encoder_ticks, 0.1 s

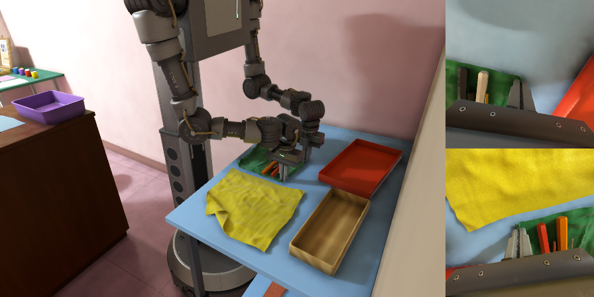R joints 6 -4 -29 82 -31 -90 -25, 376 -37 13, -1 0 -100, -100 9 1, 3. L joints 4 -2 -15 86 -26 -91 -54, 404 129 13, -1 1 -100, 100 -9 -1, 3. Torso joints 920. Base. Camera 678 -843 623, -50 71 -49, 84 54 -7
2120,2002,1715,2982,1700,1022,1768,3,2093,2030,1873,3028,1748,1010,1438,3,920,0,0,2048

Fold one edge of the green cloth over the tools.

2117,2006,1709,2979,1703,1029,1771,1,2086,2035,1870,3029,1749,1018,1441,1,919,0,0,2048
